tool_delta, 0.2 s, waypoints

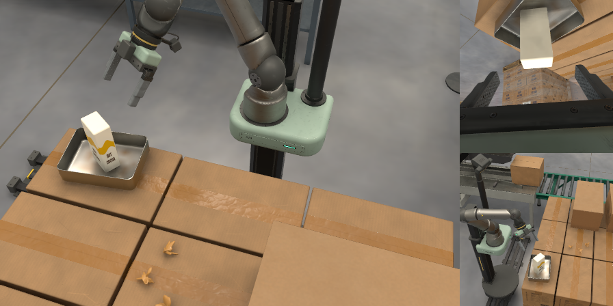R -258 741 835, -50 77 -40, 62 0 -78, 110. Camera 2023, 0 76 65, 100 0 0

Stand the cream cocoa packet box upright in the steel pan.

done
